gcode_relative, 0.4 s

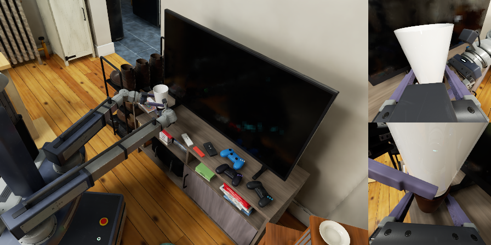R 475 657 626, -30 81 -51, 94 35 0, 70. L 478 655 700, 97 12 -20, 12 -99 0, 70. Camera 615 -593 1710, 1 73 -69, 100 5 6

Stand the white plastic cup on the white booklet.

T1 G91 G1 X0.0 Y0.0 Z0.0 A0.0 B0.0 C0.0 S64.0
T2 G91 G1 X-1.3 Y0.3 Z14.4 A0.6 B-3.6 C0.0 S66.9
